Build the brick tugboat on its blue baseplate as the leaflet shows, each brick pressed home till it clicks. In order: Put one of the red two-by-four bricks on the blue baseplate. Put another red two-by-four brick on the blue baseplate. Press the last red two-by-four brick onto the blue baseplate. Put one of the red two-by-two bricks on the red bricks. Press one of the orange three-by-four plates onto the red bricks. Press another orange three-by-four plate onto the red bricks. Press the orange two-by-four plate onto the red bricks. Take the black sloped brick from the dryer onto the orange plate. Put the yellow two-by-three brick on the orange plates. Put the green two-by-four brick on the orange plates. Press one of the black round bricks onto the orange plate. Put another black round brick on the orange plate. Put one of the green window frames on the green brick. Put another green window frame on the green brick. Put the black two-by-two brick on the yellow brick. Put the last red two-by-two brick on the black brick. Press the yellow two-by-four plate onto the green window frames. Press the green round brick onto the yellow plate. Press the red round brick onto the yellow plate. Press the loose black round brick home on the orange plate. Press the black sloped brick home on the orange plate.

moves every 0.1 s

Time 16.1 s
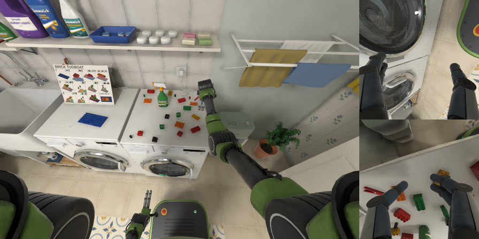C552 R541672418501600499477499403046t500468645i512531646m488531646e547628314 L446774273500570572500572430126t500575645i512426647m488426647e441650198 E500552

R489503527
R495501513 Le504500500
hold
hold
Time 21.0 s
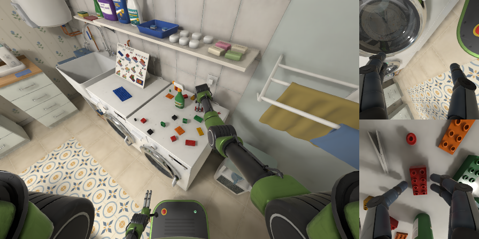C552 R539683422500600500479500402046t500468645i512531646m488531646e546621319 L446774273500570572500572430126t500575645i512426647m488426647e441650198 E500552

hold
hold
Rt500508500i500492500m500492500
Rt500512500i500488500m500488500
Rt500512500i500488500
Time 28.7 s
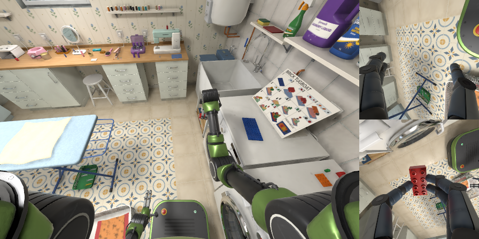C552 R542664387500600500479500402025t500479645i512521646m488521646e549646294 L446774273500570572500572430126t500575645i512426647m488426647e440650199 E500552

R535493495500502500500
R556492492500511500500
R567493491499522500500
R575494490499533500500
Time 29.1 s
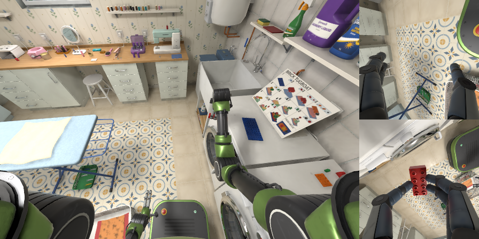C552 R561662385500600499464499407025t500479645i512521646m488521646e554647293 L446774273500570572500572430126t500575645i512426647m488426647e440650199 E500552

R577494490499540500500
R577495490499544500500
R575495490498546500500
R574495491499547500500
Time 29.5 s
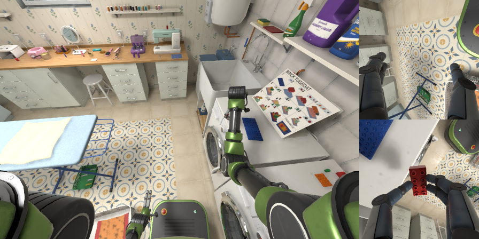C552 R587661382498600498423498436025t500479645i512521646m488521646e562645296 L446774273500570572500572430126t500575645i512426647m488426647e440650199 E500552

R574494491499547500500
R575494490499546501500
R576495490499544501500
R574498490499539501500
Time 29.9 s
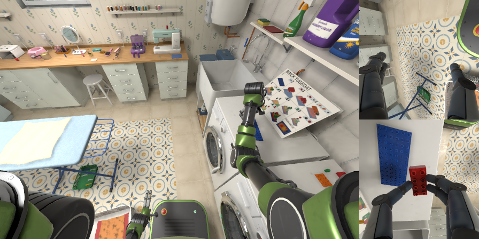C552 R612659379495600499401495485025t500479645i512521646m488521646e573639301 L446774273500570572500572430126t500575645i512426647m488426647e440650199 E500552

R567504491499532500500
R552513492499521500500
R535520494500511499500
R518517496
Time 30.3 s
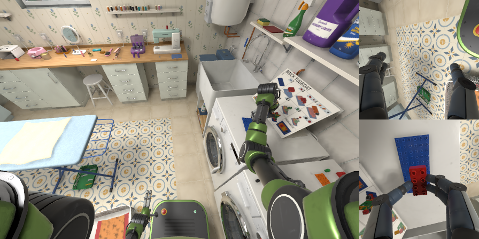C552 R629664377495600499401495509025t500479645i512521646m488521646e582634304 L445774273500570572500572430126t500575645i512426647m488426647e440650199 E500552

R507509498
hold
hold
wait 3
R498499499
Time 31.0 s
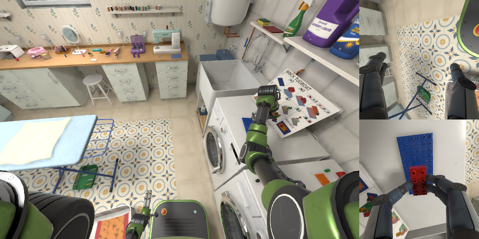C552 R630665377496600500401496509025t500479645i512521646m488521646e582634303 L445774273500570572500572430126t500575645i512426647m488426647e440650199 E500552

hold
hold
hold
R503505508
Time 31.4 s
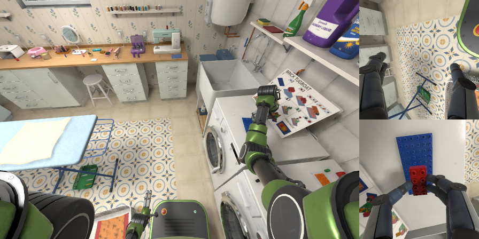C552 R630666377496600499401496509025t500479645i512521646m488521646e582634303 L445774273500570572500572430126t500575645i512426647m488426647e440650199 E500552

R506512517500500499500
R509517523501499498500
R509520524
R508520521501499498500
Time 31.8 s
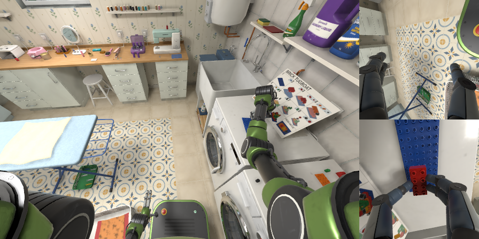C552 R633672385497600500400497508025t500479645i512521646m488521646e583630307 L445774273500570572500572430126t500575645i512426647m488426647e440650198 E500552

R506519517
R503513509
R501506504
R500501500
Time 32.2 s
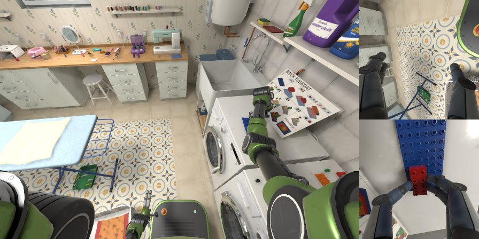C552 R634676388498600500400498508025t500479645i512521646m488521646e584626310 L445774273500570572500572430126t500575645i512426647m488426647e440650198 E500552

hold
hold
R500506498501499500500
R501512498
R501512498501499499500
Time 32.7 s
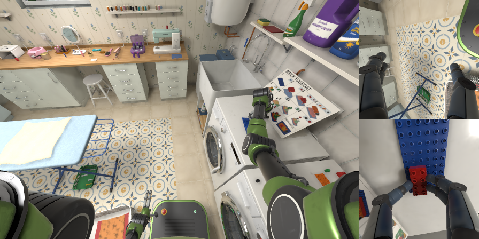C552 R635678388498600500400498507025t500479645i512521646m488521646e584627310 L445774273500570572500572430126t500575645i512426647m488426647e440650198 E500552

hold
R499501499
hold
hold
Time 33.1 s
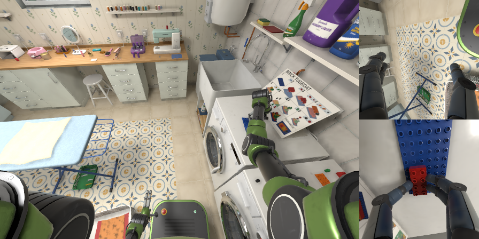C552 R635680388499600501400499507025t500479645i512521646m488521646e584627309 L445774273500570572500572430126t500575645i512426647m488426647e440650199 E500552

R499499499
R499499499500501501500
R499501499i500478491m500477490
R499502499
R499504499
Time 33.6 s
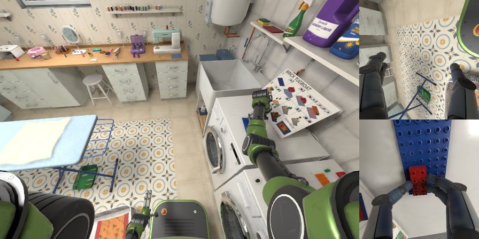C552 R635680388498600501400498508025t500479645i512521646m488521646e584627310 L445774273500570572500572430126t500575645i512426647m488426647e440650199 E500552

R499505499
R499507499
R499510499
R499512499
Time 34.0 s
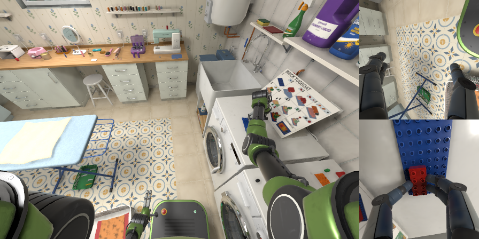C552 R635681389498600501400498508025t500478645i512521645m488520646e585627310 L446774274500569572500572431126t500575645i512426647m488426647e440650199 E500552

R499515499
R499518499
R499519498
Rt500527487i500480493m500480493
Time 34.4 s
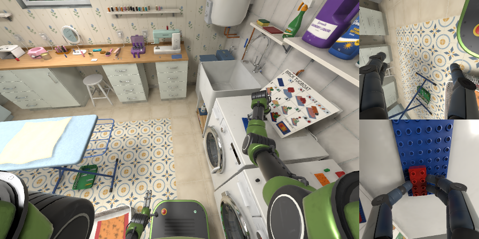C552 R635682390499600502400498508025t500478645i512520645m488520645e585627311 L446774274500569572500572431126t500575645i512426647m488426647e441651200 E500552

hold
R500512499
R499507499
R499502498
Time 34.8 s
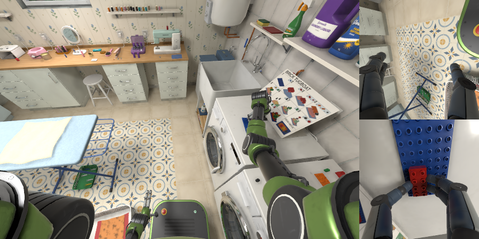C552 R635682389498600502400498508025t500479644i512521645m488521645e585627311 L446774274500569572500572431126t500575645i512426647m488426647e440651200 E500552

R499499498
R499499498
hold
hold
R499499499t500520492i500484495m500484495
